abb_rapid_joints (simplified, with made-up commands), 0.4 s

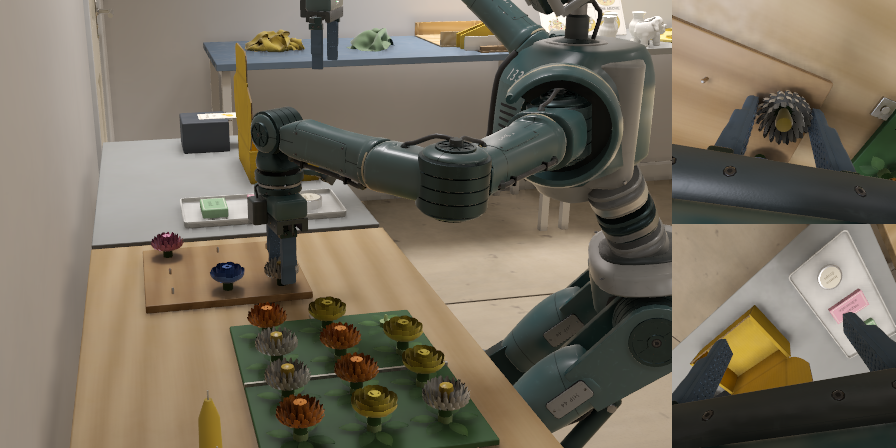R joints 133 23 -114 74 -52 97 -135, 490 -137 271, 0 0 -100, 0 100 0, 110. L joints 86 70 -83 103 -91 93 -112, 434 368 37, -1 0 -100, -57 82 1, 50. Torso joints 260. Base. Camera 73 1554 529, 22 -92 -32, -97 -23 0
T_ROB_R: MoveAbsJ [133.0,23.2,-113.8,73.9,-51.6,97.3,-135.2], v10, fine, tool0;
T_ROB_R: g_MoveTo 110.0;
T_ROB_L: MoveAbsJ [86.0,70.4,-83.4,103.5,-90.6,93.4,-112.5], v10, fine, tool0;
T_ROB_L: g_MoveTo 49.8;
Set_torso [260.2];
Set_base [0.0,0.0,0.0];

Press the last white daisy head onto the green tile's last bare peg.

T_ROB_L: MoveAbsJ [88.4,70.0,-81.6,103.1,-88.9,97.2,-112.4], v80, fine, tool0;
T_ROB_L: g_MoveTo 46.4;
Set_base [-0.1,0.0,0.0];
